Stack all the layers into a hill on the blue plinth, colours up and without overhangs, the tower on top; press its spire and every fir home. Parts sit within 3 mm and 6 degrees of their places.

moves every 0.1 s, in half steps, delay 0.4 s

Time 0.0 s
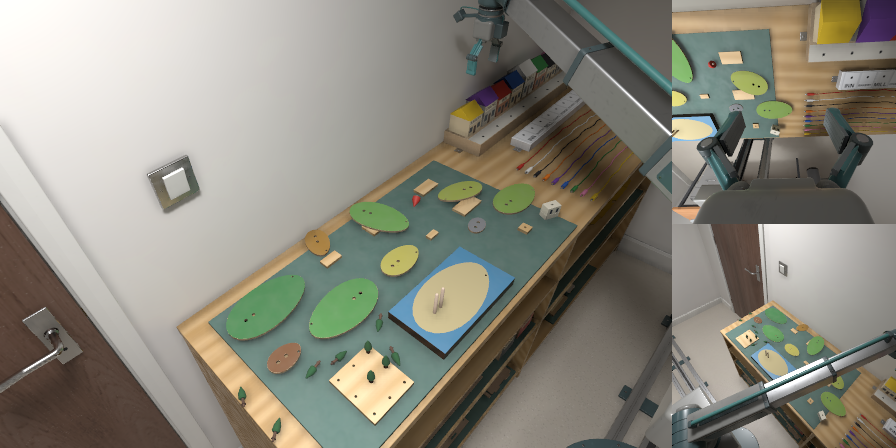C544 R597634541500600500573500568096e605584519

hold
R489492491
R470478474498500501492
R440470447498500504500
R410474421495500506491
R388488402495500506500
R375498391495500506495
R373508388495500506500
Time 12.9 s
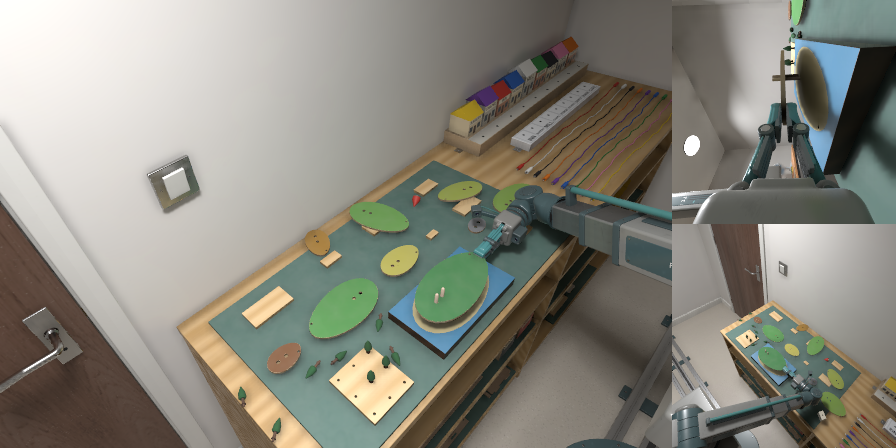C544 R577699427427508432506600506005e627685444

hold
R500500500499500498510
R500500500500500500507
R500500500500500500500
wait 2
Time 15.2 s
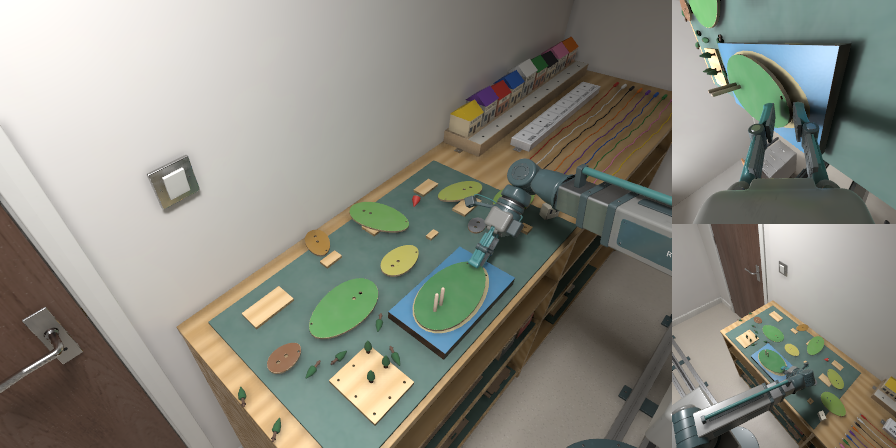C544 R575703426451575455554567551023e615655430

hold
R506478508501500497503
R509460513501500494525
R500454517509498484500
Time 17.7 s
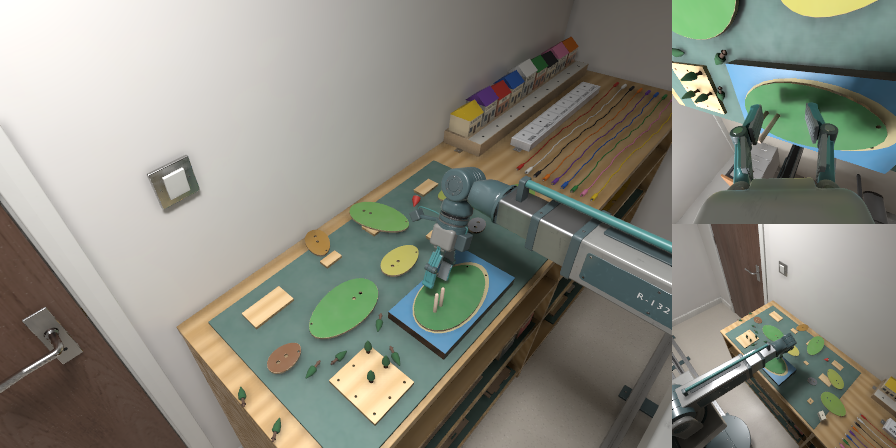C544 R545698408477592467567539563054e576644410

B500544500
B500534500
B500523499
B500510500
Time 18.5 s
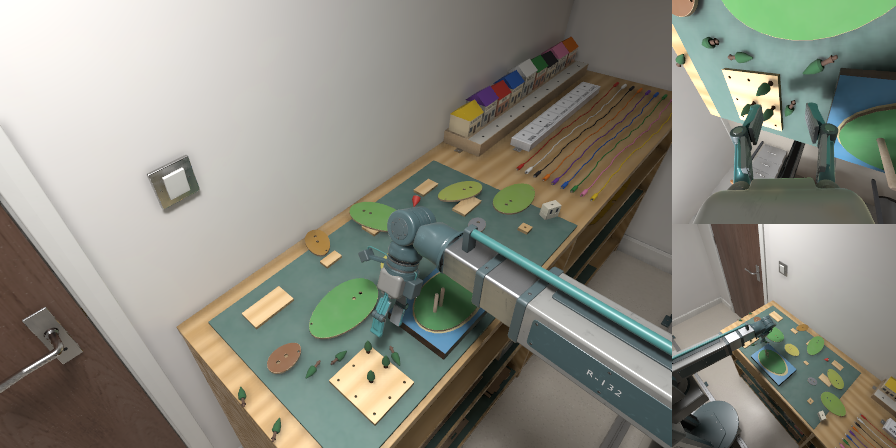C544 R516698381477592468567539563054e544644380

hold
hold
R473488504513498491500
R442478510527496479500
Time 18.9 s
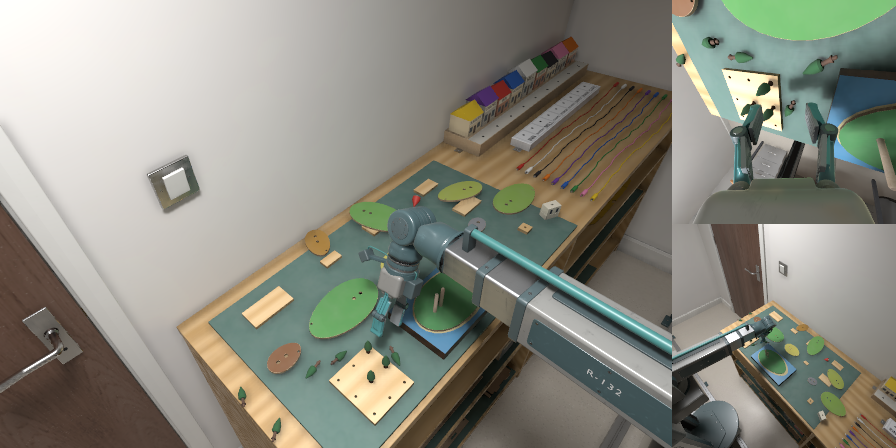C544 R516698382477592468567539563054e545644380

R400480517544494465500
R372492522554492459500
R354508524559492455500
R353524525558492458500
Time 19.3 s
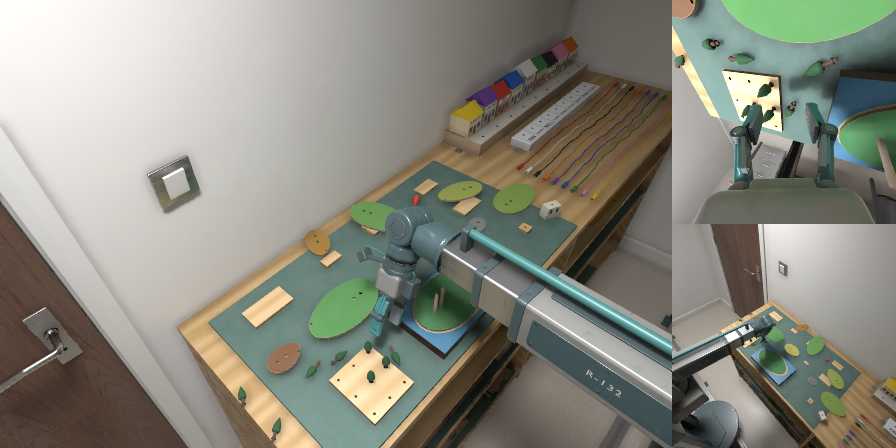C544 R514697382479593471568535565054e544644380

R375542519549494465500
R406552515535496474500
R445540508520498487500
R476522504
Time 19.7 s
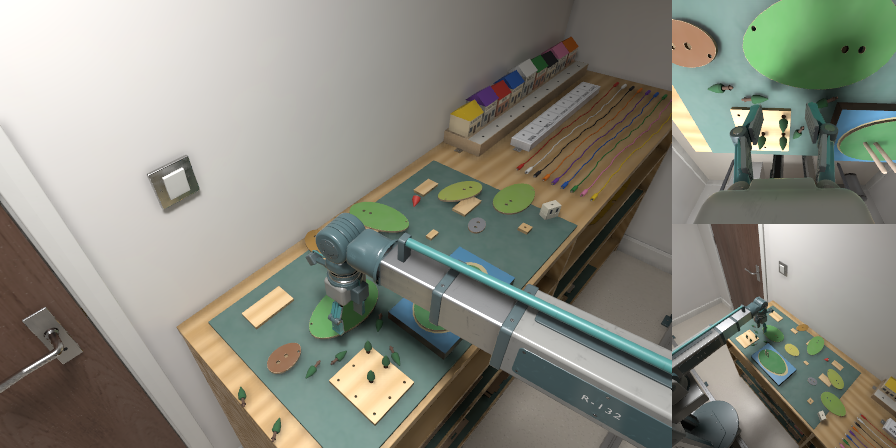C544 R490696386507600504568492573054e506640369

hold
hold
hold
hold
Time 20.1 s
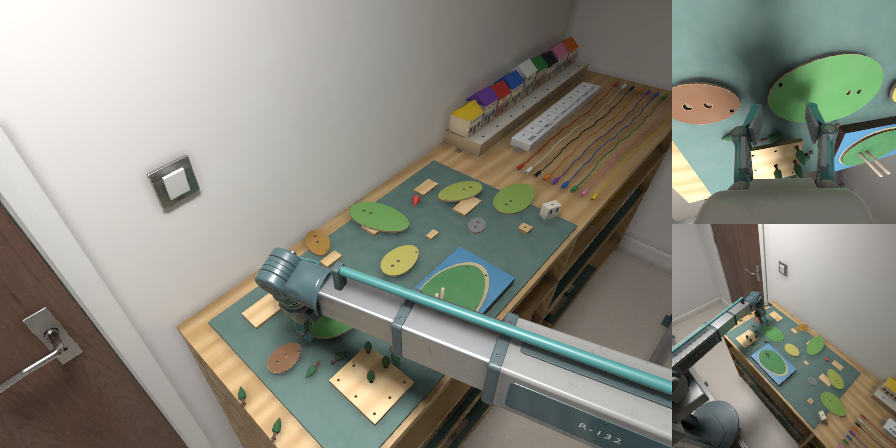C544 R478703388519596520565473571054e489646364

R504514502
R505528504
R507538507
R508534509
R511522512
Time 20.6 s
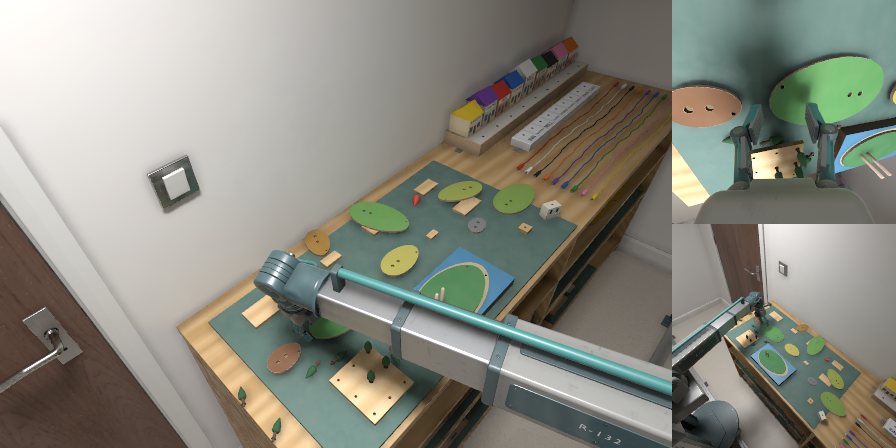C544 R478704388518596520565473571054e489647364

R515512514
R517504518
R518500519
R518500519
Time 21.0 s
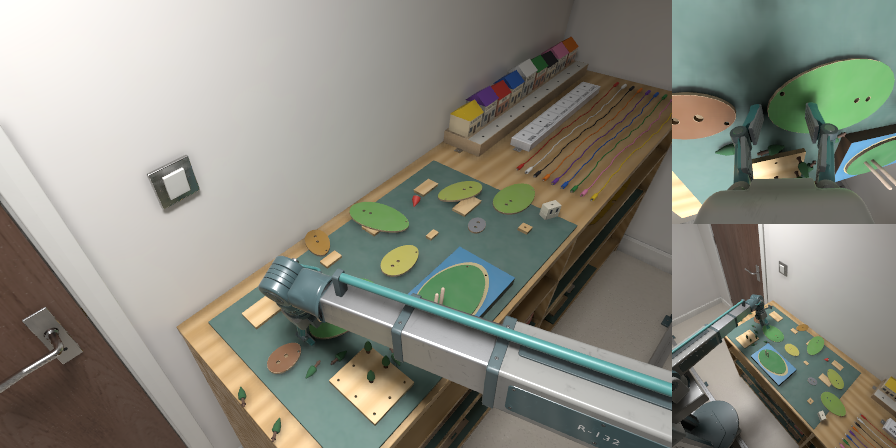C544 R479709390518596520565473571054e490652365

R518500519
R515500519
R515500519502500499500
R512496514509500492500
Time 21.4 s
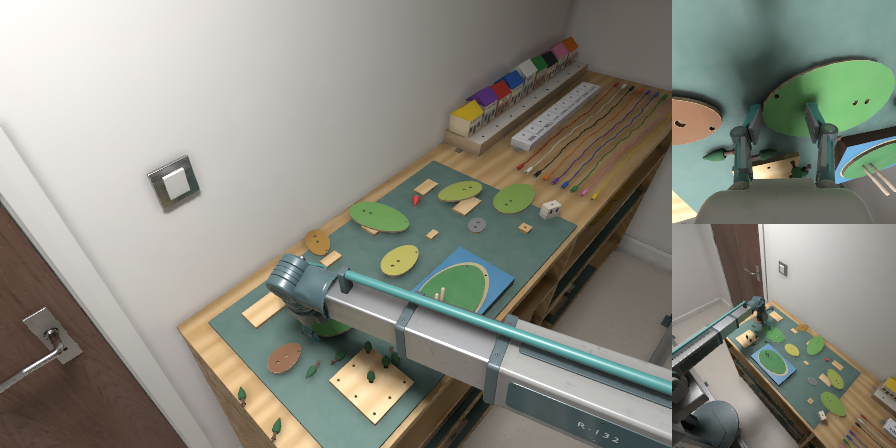C544 R482710392518596520565473571054e492653367

R508494509518500483500
R501490502528500474500
R498488497535500469500
R494488495540500466500
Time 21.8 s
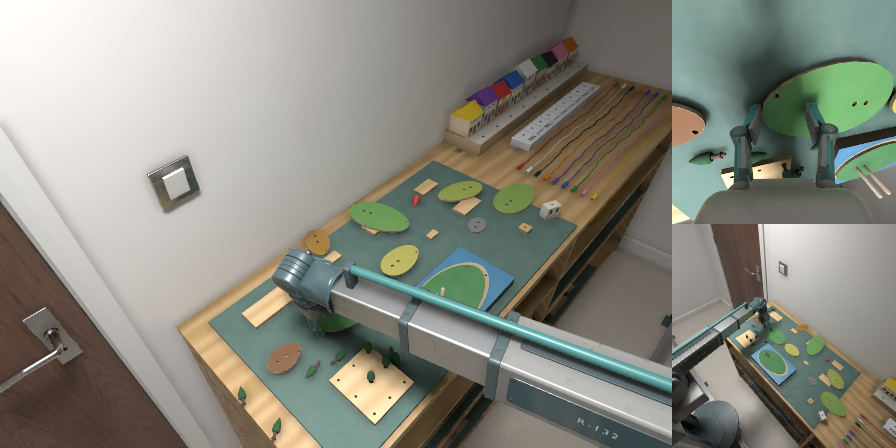C544 R485710396519596521564471571054e494653370

R493488493541500465500
R493490493540500463500
R493490493539500464500
R493492493539500464500
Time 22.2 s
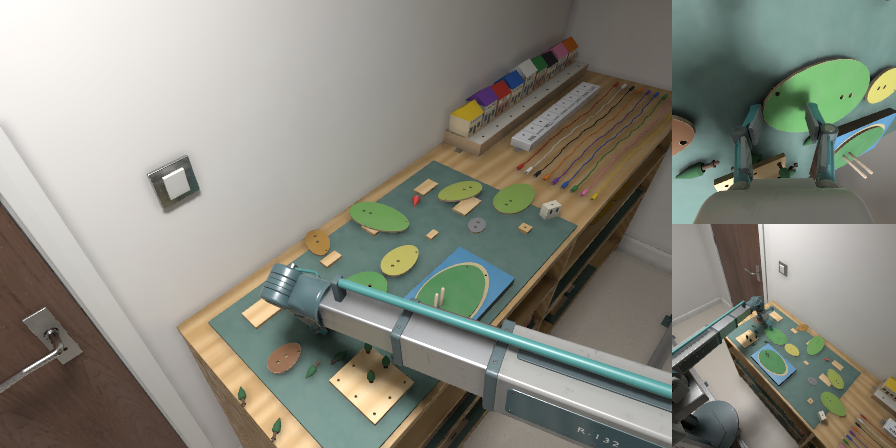C544 R485708396532588535559452565054e489655364

R493494493540500466500
R497494495535500469500
R501496502528500476500
R505498504516500484500
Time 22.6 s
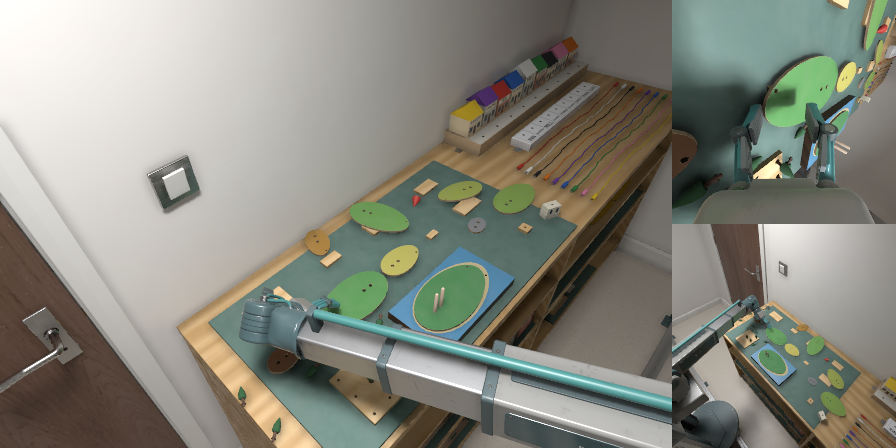C544 R484707395549569554546427551054e479662354

hold
hold
hold
R497496499508500494495
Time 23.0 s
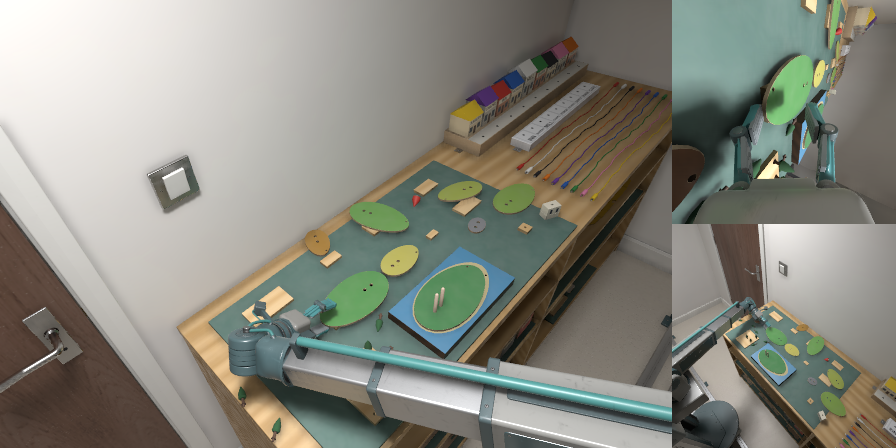C544 R483706394559547566531411534054e472674348

R496492498514500488477
R494492495519500485500
R493496493519500482464
R494500492519500482500
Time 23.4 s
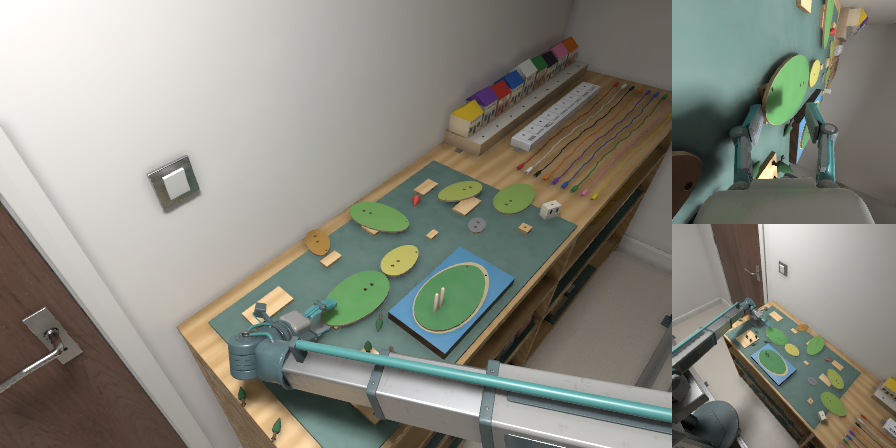C544 R484706394560545566530411534054e472674347

R494504492518500483500
R497504495514500488500
hold
hold
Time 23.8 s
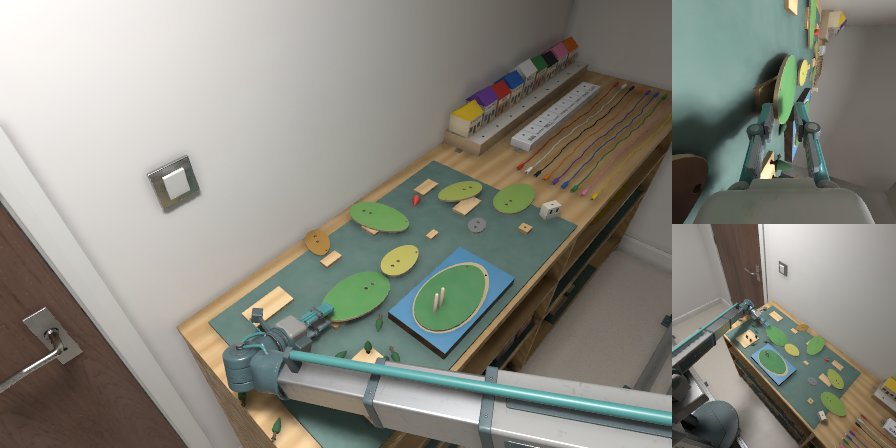C544 R483704394563532570522405524019e469679345

hold
R500500500500500500486
hold
hold
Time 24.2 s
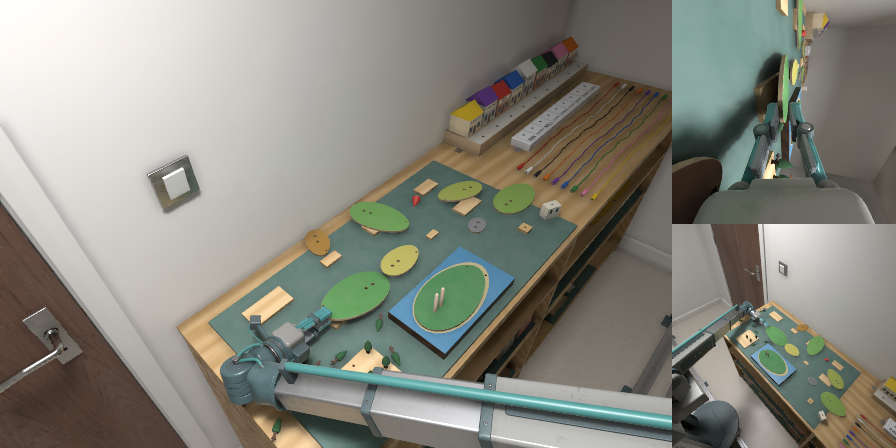C544 R482705393565523572515403517014e467685343

hold
hold
hold
hold
hold
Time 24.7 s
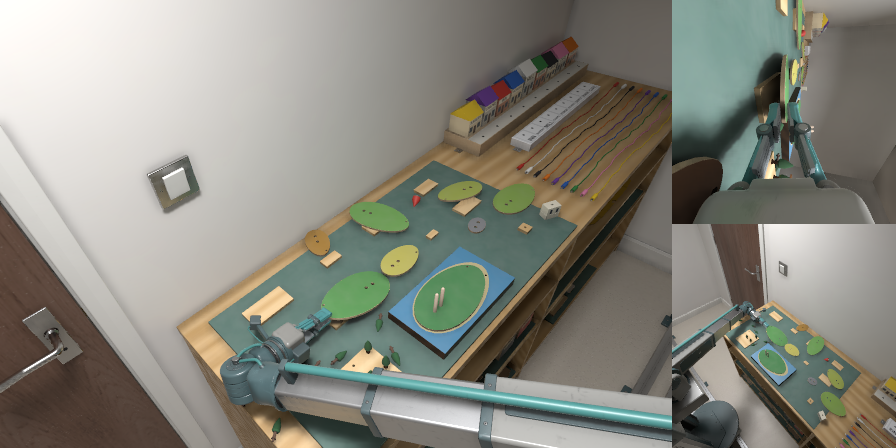C544 R482705393565523572515403517006e467685343

R500478500
R500456500
R500438500
R500436500
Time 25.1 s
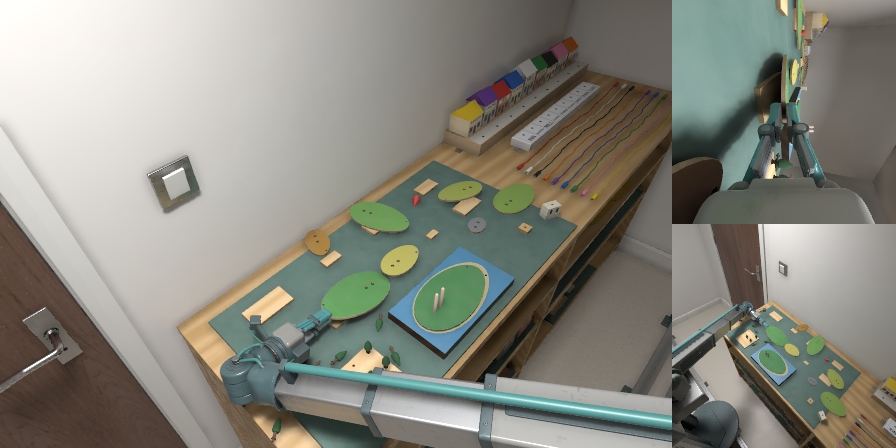C544 R482705393565523572515403517005e467685343

R500454500
hold
hold
hold
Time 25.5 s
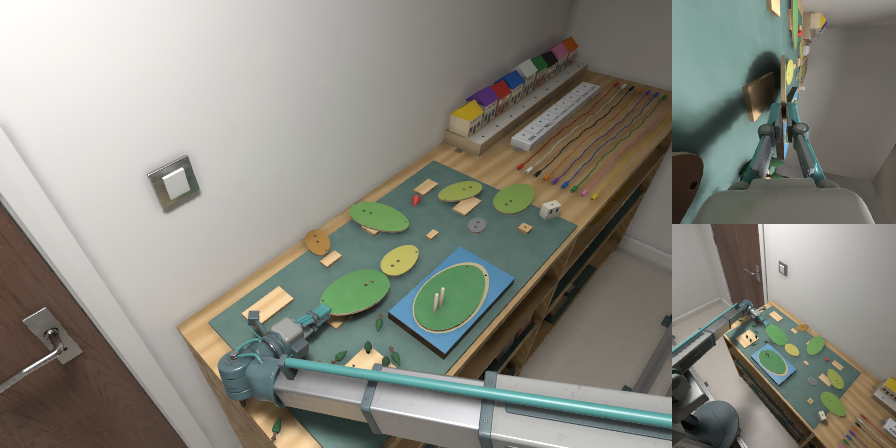C544 R482698393565523572516403517005e468677343

hold
B500497500
B500491500
B500481500
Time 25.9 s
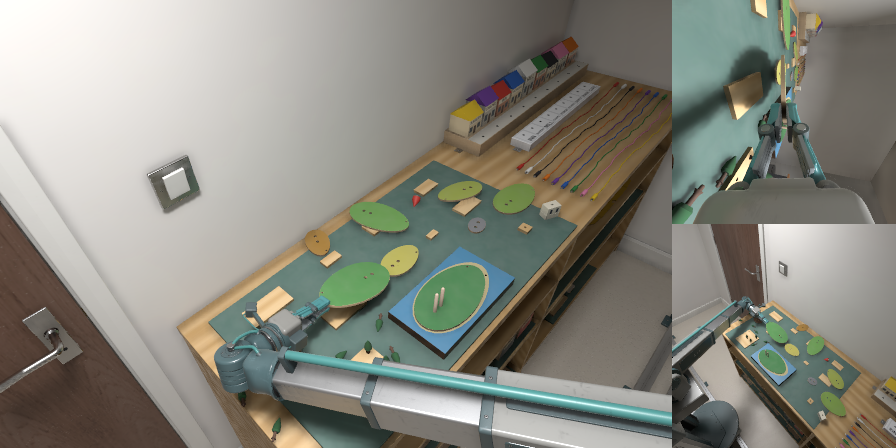C544 R482694393565523572516403517005e468675343

B500470500
B501461500
B501453501
B500445501
B500439501
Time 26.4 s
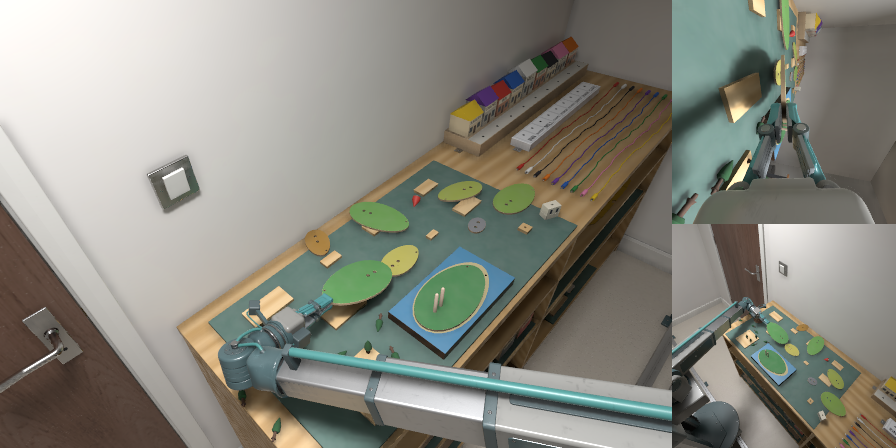C544 R484694395565523572515403517005e470675346

B501435500
B501432500
B500430500
B500430501
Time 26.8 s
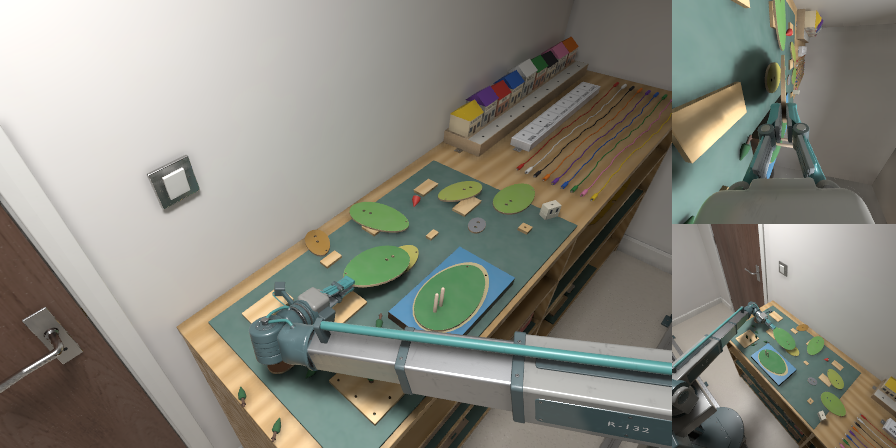C544 R501694410565523572515403517005e489675363

B500432501
B500435501
B501440500
B501445500
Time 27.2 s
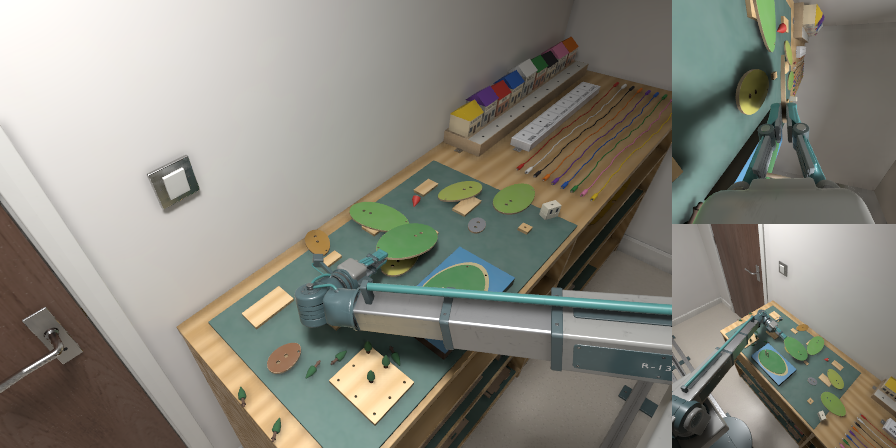C544 R519694428565523572515403517005e505675378

B500452500
B500460501
B500470500
B500479500
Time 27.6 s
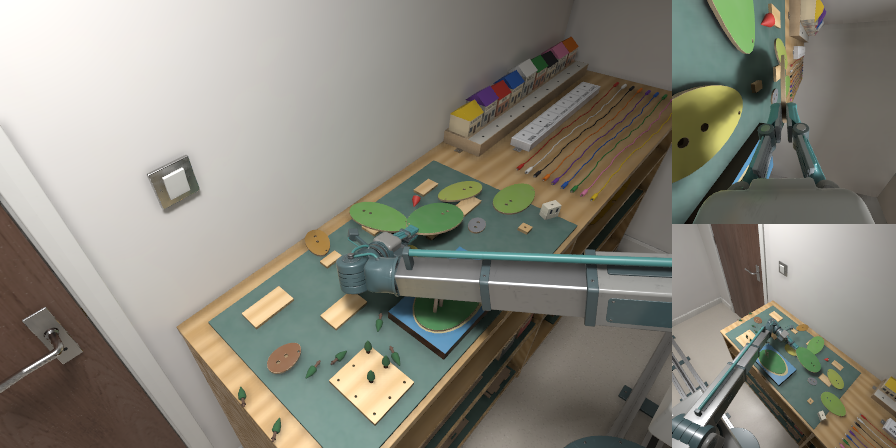C544 R542694449565523573516403517005e530675401

B500490500
hold
hold
R528488474500494500500 B500500500
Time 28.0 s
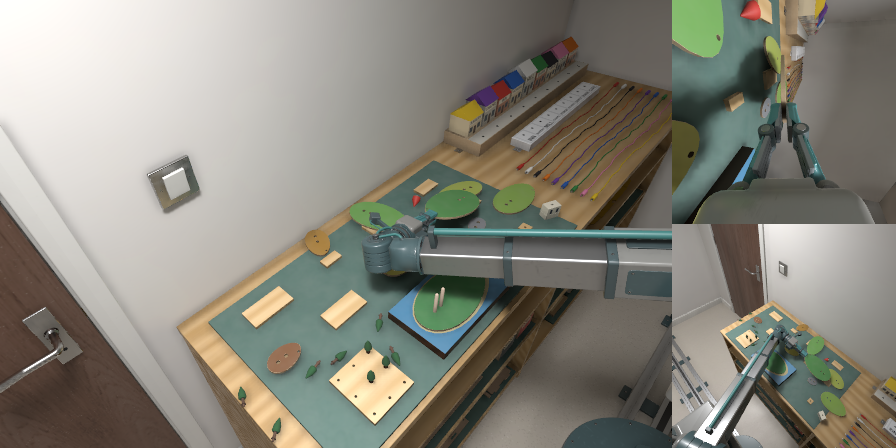C544 R553694459565523573516403517005e538675409

R555474453499486503500
R566468448497466507500
R553470464496450508500
R528480491494438509500
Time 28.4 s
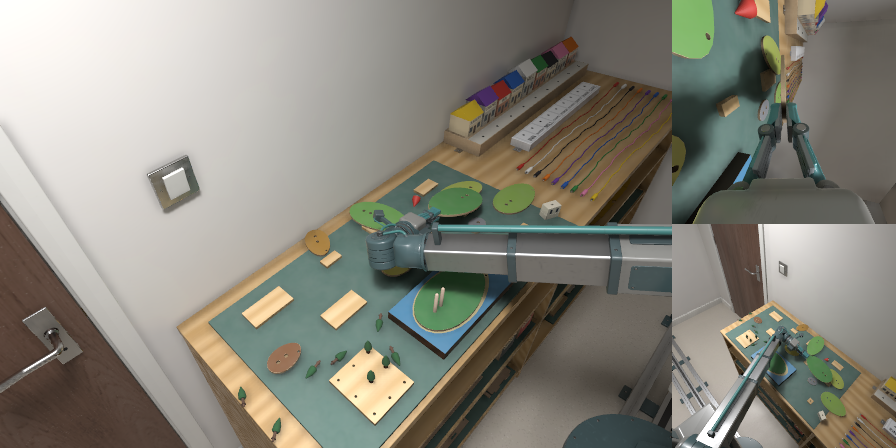C544 R554694460565523573515403517005e540675410

R504484507495434511500
R485488513497432509500
R472488512498432508500
R463490506499432506500
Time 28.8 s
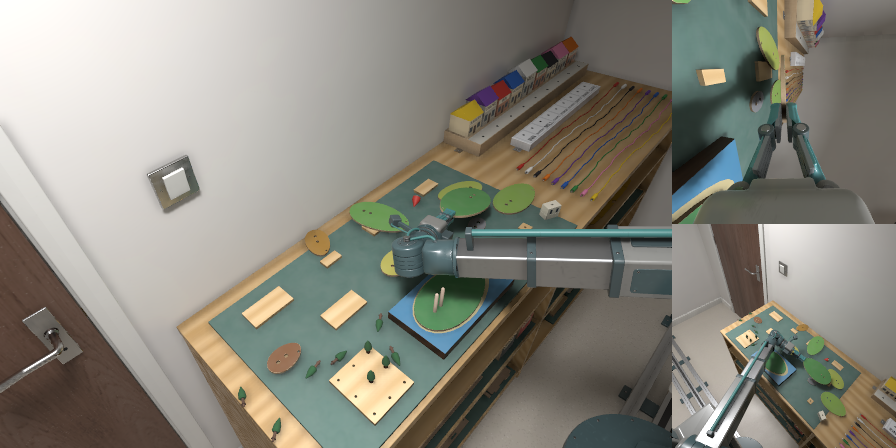C544 R564689453547527584515404522005e563668397

R457488500501432504500
R457488493501432504500
R457488486502430503500
R459490479502430503500
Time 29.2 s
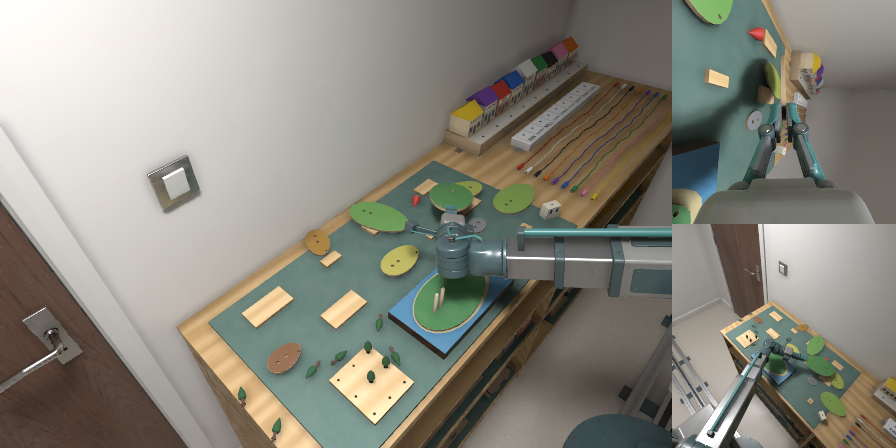C544 R562687455510531595510405530005e581664393

R457490476504430502500
R447488475504432502500
R438488477505432504500
R437488475505432504500
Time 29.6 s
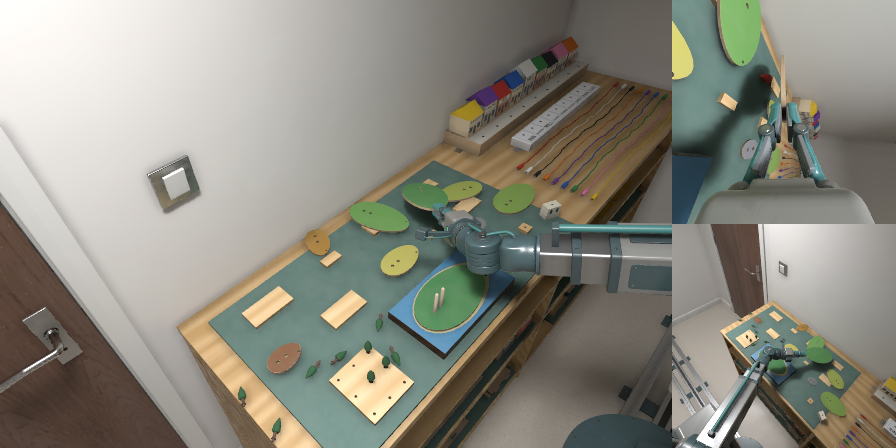C544 R555685454476530592501405531005e592662393

R443488473506430505500
R458488470508430504500
R472490466508432504500
R490494461508432504500
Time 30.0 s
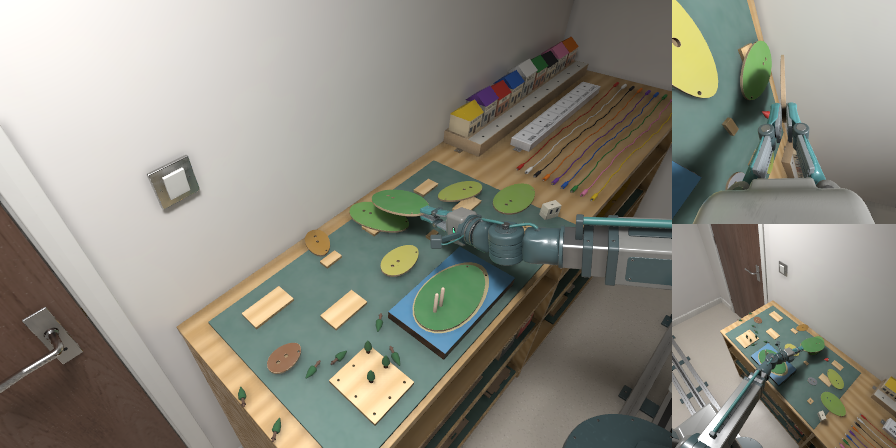C544 R545683449437528572489404527005e604661399

R506494455508432504500
R522496451507432507500
R539500447507432507500
R556502443507432507500
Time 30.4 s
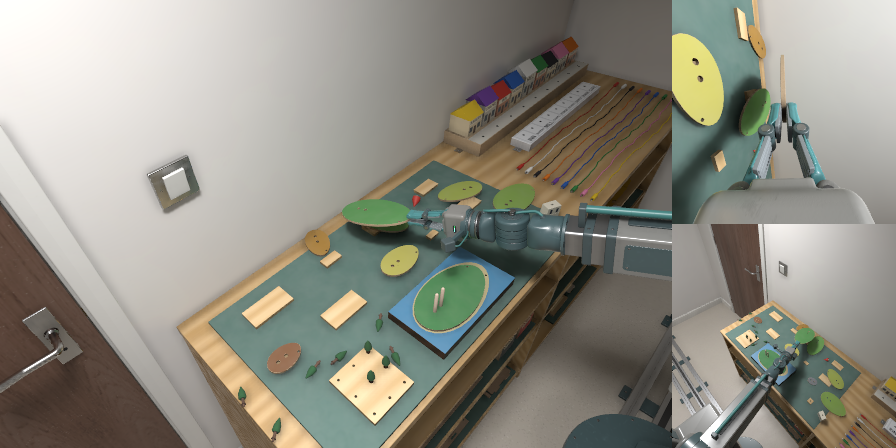C544 R539682445414524546483403518005e608662406

R569504438506432508500
R583504434504430507500
R595506430503430508500
R609506429500432510500
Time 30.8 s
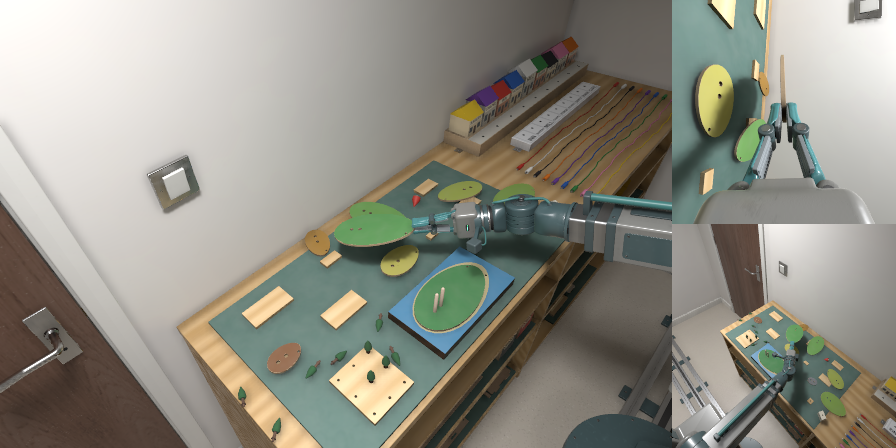C544 R542681435402519505481402505005e618664418

R619508429496432512500
R626506429492432513500
R622506437489434512500
R580514482489446512500
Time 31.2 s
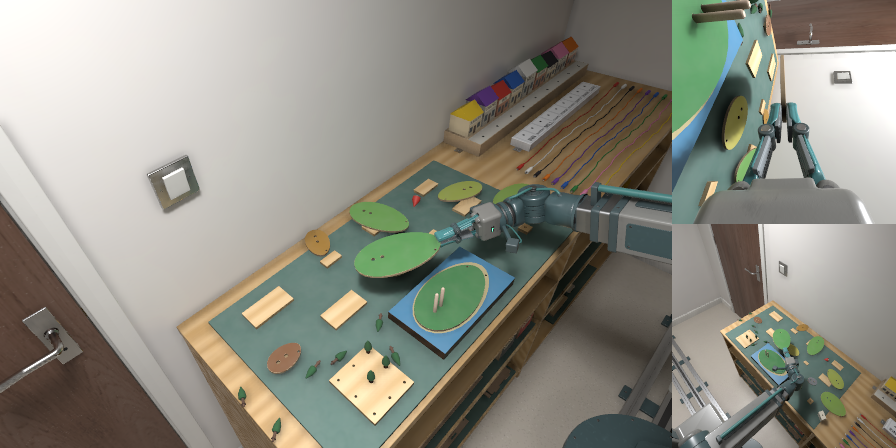C544 R557682423407516466485401495005e627666426

R526522535491458511500
R472530580
R444532589497488502500
R450522565
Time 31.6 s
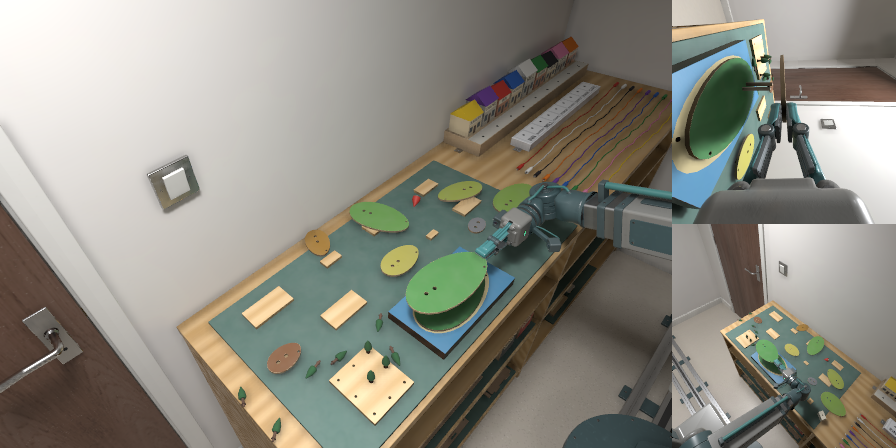C544 R577683411426507433494400495005e633671432

hold
R491502511498502501500
hold
hold
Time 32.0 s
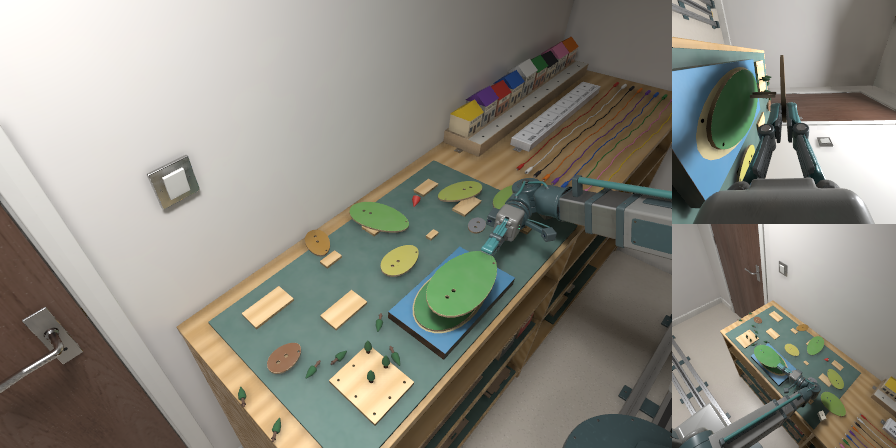C544 R574688423437503423498400498005e623678449

hold
R503504501498500501500
R507508500496500501500
R507514500
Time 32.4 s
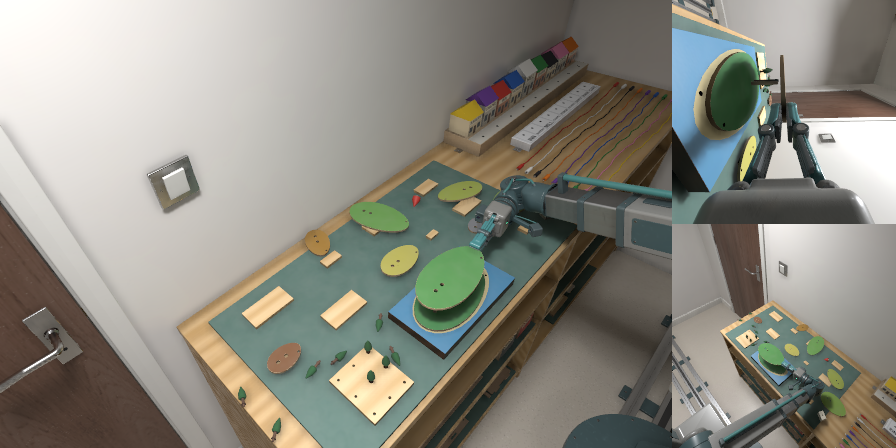C544 R572688425436502423499400498005e622679450

R504516499
R503516501
R500516500
hold
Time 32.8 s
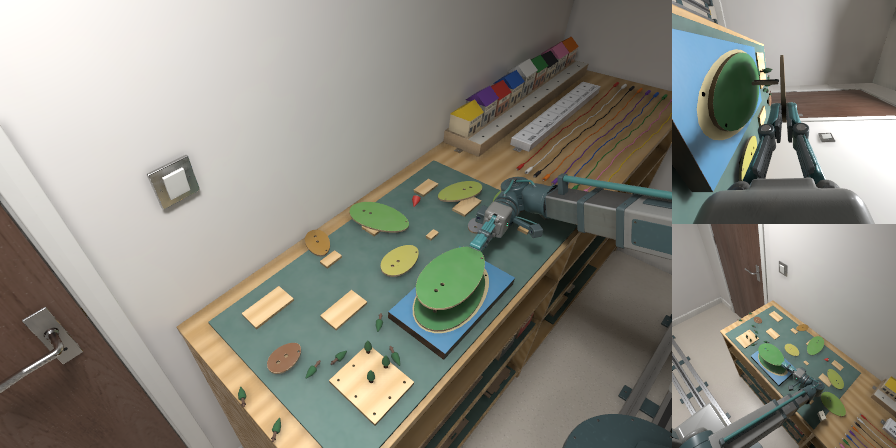C544 R573689425436501423499400500005e623680450

R500506500
hold
hold
hold
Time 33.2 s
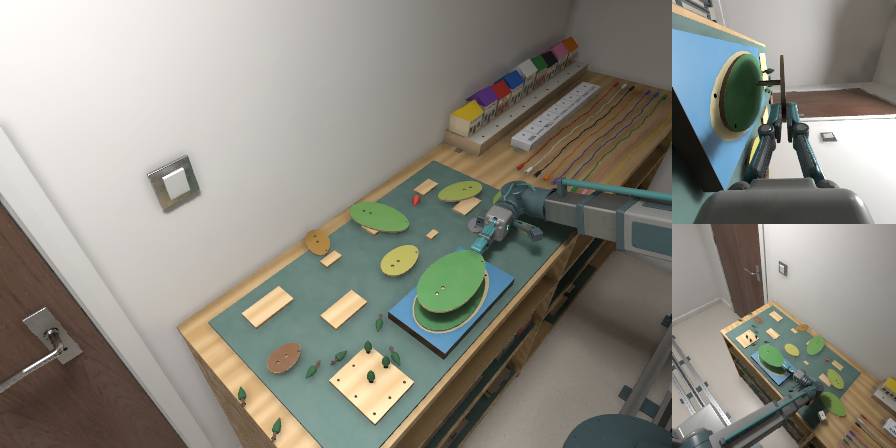C544 R573692425436501423499400500005e623683450

R500518500502500499500
R500536500505500497500
R498552501507500493500
R497552499507500493500
R499538498
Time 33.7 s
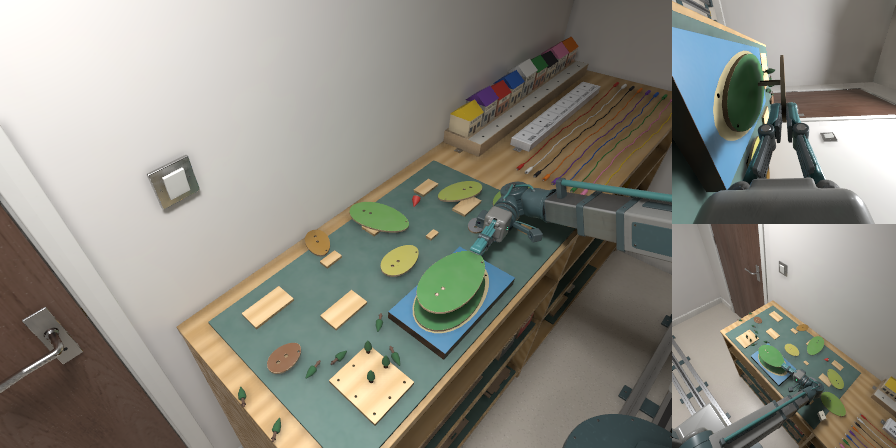C544 R573692425436501423499400500005e623683450

R499518498503500498500
R500506500
hold
hold
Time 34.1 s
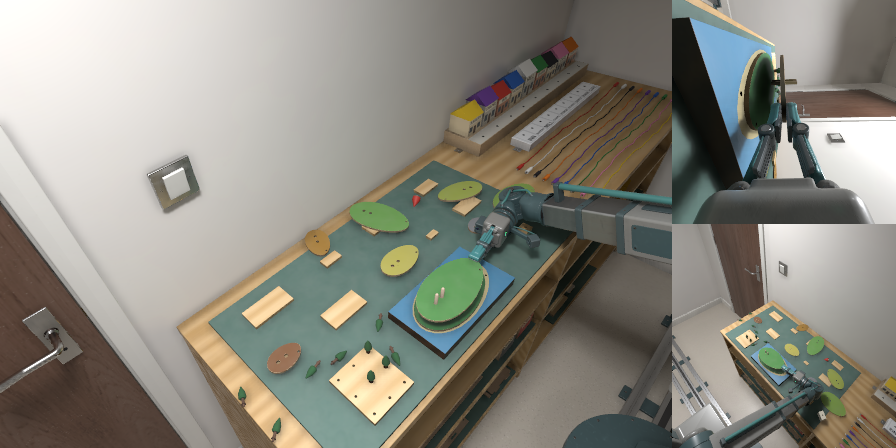C544 R573700425437505423495400497005e622687450

R500500500500500500510
R500500500500500500507
hold
hold
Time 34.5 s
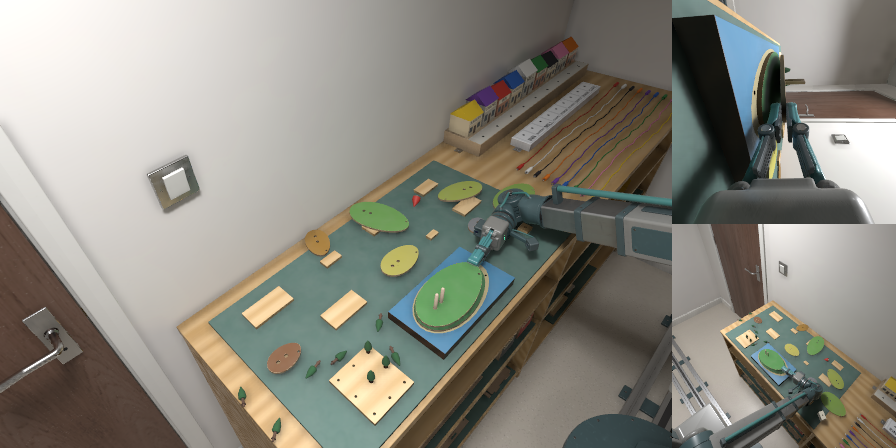C544 R573702425437507423494400495005e622688450

R500496500505500497500
R499490498517500489503
R499488498530500480507
R498488497537500473500
